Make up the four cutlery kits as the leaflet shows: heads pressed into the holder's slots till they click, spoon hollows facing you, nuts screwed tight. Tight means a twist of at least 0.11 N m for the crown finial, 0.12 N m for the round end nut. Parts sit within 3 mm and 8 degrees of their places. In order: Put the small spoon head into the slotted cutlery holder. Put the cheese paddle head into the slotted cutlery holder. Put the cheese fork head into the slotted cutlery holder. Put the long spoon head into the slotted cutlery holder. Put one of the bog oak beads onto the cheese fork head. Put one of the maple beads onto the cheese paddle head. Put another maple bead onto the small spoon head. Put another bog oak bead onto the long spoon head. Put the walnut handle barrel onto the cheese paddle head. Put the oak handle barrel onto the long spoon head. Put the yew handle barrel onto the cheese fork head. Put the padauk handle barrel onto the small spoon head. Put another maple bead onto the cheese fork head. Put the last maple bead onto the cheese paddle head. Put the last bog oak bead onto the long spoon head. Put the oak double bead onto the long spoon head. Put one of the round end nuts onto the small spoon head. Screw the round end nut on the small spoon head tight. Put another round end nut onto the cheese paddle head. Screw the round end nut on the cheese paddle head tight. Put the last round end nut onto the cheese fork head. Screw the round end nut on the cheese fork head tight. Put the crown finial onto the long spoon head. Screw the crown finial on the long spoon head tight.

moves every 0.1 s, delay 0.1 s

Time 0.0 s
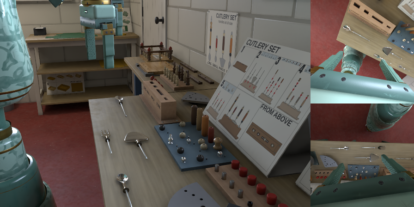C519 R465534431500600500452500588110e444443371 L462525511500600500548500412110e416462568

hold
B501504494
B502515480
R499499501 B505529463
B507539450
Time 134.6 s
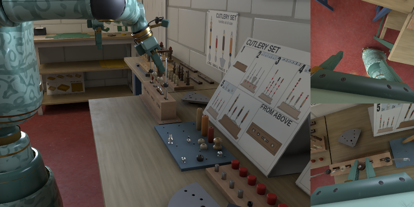C519 R504559520545588511524500403019e468499442 L434551606500600500523500403110e373485645

R500499500500500500512
hold
hold
R499500500
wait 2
R497499499
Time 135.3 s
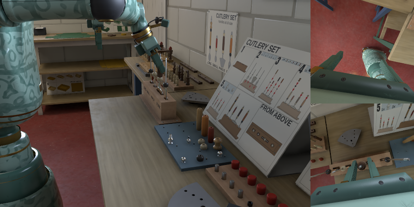C519 R504559521545588511524500403031e468499443 L434551606500600500523500403110e373485645

R492499498
R488500497
R486500496
R486500492
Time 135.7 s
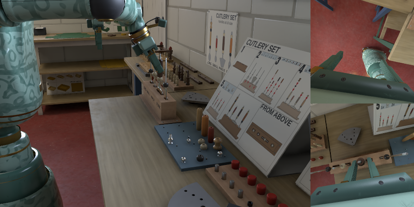C519 R501559520545588512524500403031e468499441 L434551606500600500523500403110e373485645

R486501485500501500500
R488504474500503500500
R491506462500505500500e492498469
R496507454500506500500
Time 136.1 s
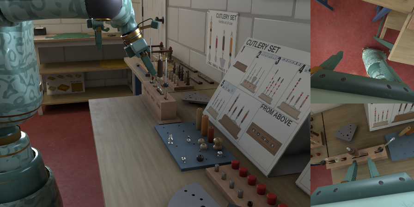C519 R495560513546588511522501402031e467498435 L434551606500600500523500403110e373485645

R501508450500506500500
R507509450500507501500
R514509451500507501500
R522508454500507500500
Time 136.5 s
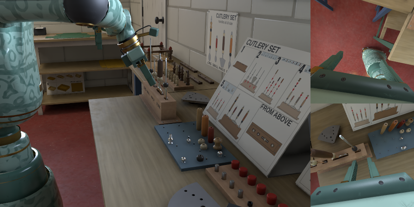C519 R496564492547588507512501401031e461500417 L434551606500600500523500403110e373485645

R528507458500506500500
R536506465500506499500
R542505474500505499500
R545504484500503500500
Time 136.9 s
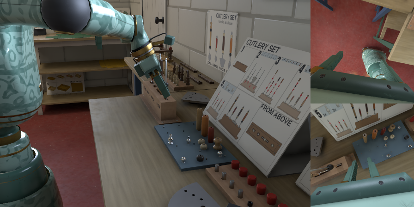C519 R509567473547588503503502400031e454502407 L434551606500600500523500403110e373485645

R544502494500502500500e511500517
R538502499
R529503501500501499500
R518506502
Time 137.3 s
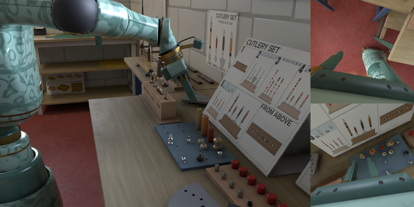C519 R528569469547588501499501400031e458503413 L434551606500600500523500403110e374485645

R508508502
R501507501
R499503501
hold
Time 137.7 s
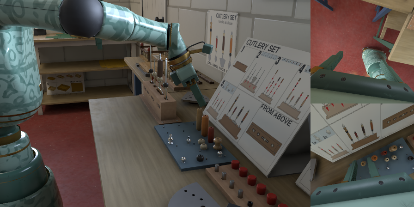C519 R533573469547588500499501400031e460506416 L434551606500600500523500403110e374485645

hold
hold
hold
R500499501500500500497
hold
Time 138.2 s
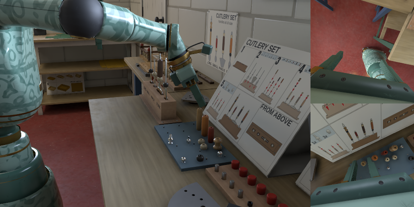C519 R533573470547588501499501400030e460506416 L434551606500600500523500403110e374485645

hold
hold
R500502499
R500507499
R500511500
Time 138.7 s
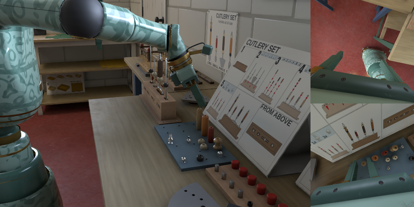C519 R533573470547588501499501400028e460506416 L434551606500600500523500403110e374485645

R500512500
R499513500
R499513500
R500512500
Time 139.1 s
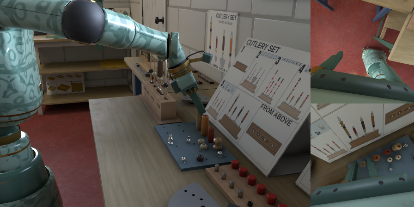C519 R533579470547588500499501400028e460508417 L434551606500600500523500403110e374485645

R500512500
R500512500
R500512500
R500510500
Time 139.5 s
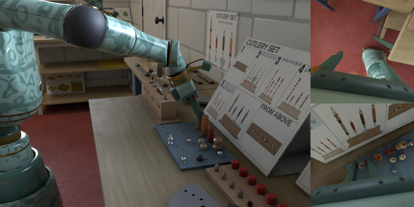C519 R533585470547588501499501400028e460511418 L434551606500600500523500403110e374485645

R500507500
R499505500
hold
hold
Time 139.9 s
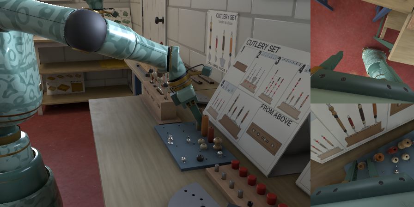C519 R533588470547588501499501400028e461513419 L434551606500600500523500403110e374485645

hold
R500499499500500500473
hold
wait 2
R499496500
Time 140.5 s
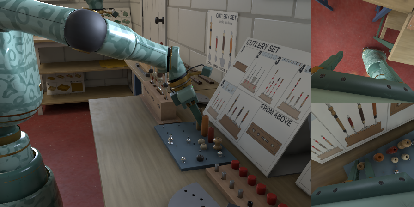C519 R533588470547588501499501400016e461513419 L434551606500600500523500403110e374485645

R499489500
R499481501
R498473501
R496465506e501480497
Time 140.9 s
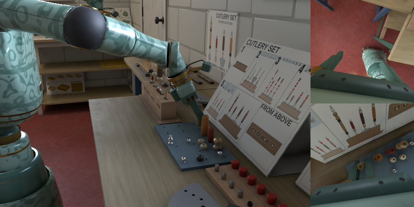C519 R533584470547588501499501400016e460511418 L434551606500600500523500403110e374485645

R491459515499499500500
R487457523499498501500
R485459528500497501500
R483461531500497501500
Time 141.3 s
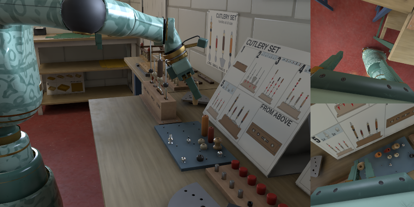C519 R530566476547588501500501400016e461502418 L434551606500600500523500403110e374485645

R482462533500497500500
R482463535500497500500
R481465536499497501500
R480468538499496501500
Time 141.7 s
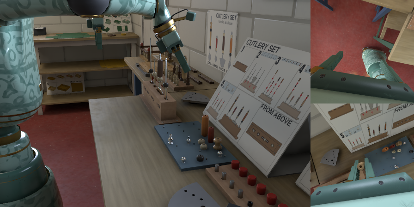C519 R522550490548588503505501400016e463494423 L434551606500600500523500403110e374485645

R479470540500496500500e505478525
R479473540500496500500e504476529
R478474541500496501500
R478476542500496501500
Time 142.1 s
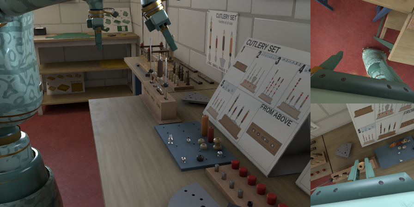C519 R513536507547588505510500401016e465484434 L434551606500600500523500403110e374485645

R478478543500496500500
R478482544500496500500
R477487545500496500500
R477492545501496500500
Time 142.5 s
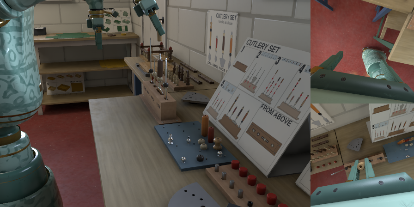C519 R502527526546589507516500401016e465477450 L434551606500600500523500403110e374485645

R478497543501496500500
R481500536500497500500
R486500527500497500500
R490500520
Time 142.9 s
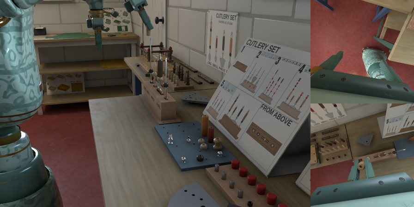C519 R493525544545589510521500402016e463475466 L434551606500600500523500403110e374485645

R492500514
R495500508500499500500
R498499503
hold
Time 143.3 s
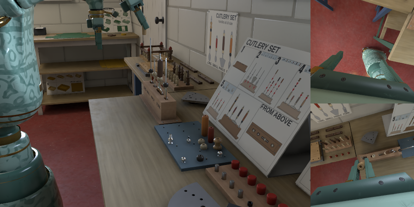C519 R489526551545589511524500403016e462475472 L434551606500600500523500403110e374485645

hold
hold
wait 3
R500500500
R502500501
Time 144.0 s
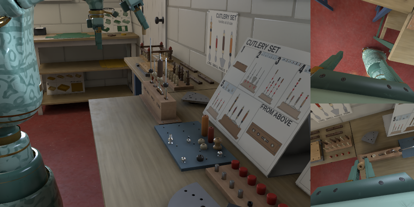C519 R489525551545589511524500403016e462475472 L434551606500600500523500403110e373485645

R504501501
R505501501
R504501501
R504500501501500499500
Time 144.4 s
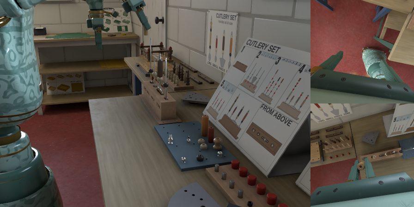C519 R491526552544589511524500403016e462476473 L434551606500600500523500403110e373485645

R504500501
R504501500
R504501501
R505501501
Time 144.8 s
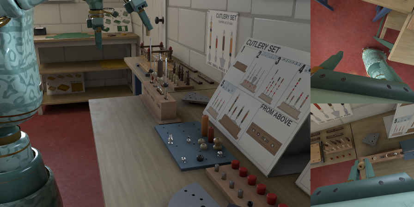C519 R493527552545588512524500403016e462477473 L434551606500600500523500403110e373485645

R504501501
R503502500
R501503500
R500503500
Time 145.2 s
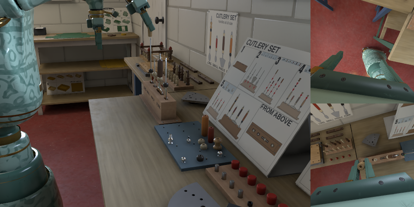C519 R495528553545588512524500403016e462478474 L434551606500600500523500403110e373485645

R500503500
R500503500
R500503500
R499503500
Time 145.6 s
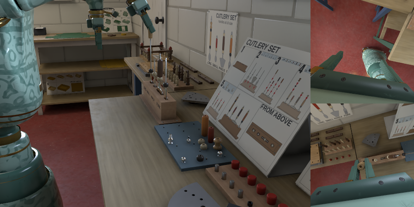C519 R495529553545588512524500403016e463479474 L434551606500600500523500403110e373485645

R499503499
R499503499
hold
hold
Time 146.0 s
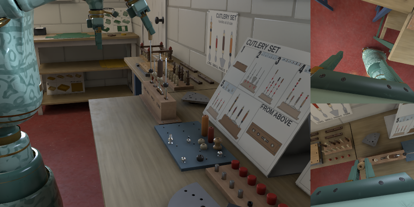C519 R495531553545588512524501403016e463480474 L434551606500600500523500403110e374485645

hold
R500505500
R500511500
R500515500
R500517500
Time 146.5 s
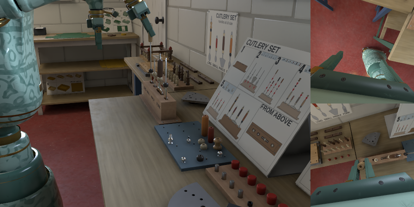C519 R495533553545588512524500403016e463481474 L434551606500600500523500403110e373485645

R500519499
R500520499e502509501
R500521500e501507502
R500521500e502512502
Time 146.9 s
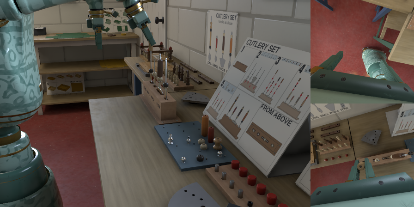C519 R495542553545588512524501403016e464486474 L434551606500600500523500403110e373485645

R500521500500500500500e502514501
R500521499e501511501
R500520499
R500518500
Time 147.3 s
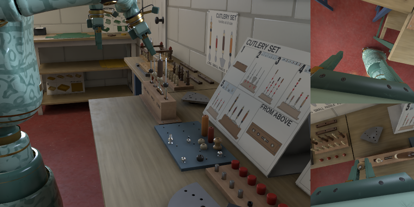C519 R495551553545589511524500403016e465491475 L434551606500600500523500403110e373485645

R500516500
R500512500
R500506500
hold
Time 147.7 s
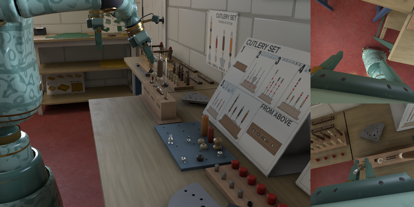C519 R495558553545589511524500403016e465495475 L434551606500600500523500403110e374485645

hold
hold
R500500500500500500513
hold
hold
